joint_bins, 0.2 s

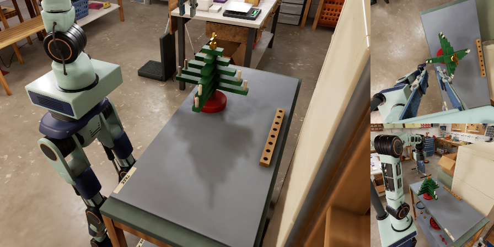R joints -23 3 19 96 3 78 -50, 332 289 392, -1 9 -100, 100 1 -1, 28. Torso joints 438. Base. Camera 750 -615 707, -33 69 -64, 91 42 -1

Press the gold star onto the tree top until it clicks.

done
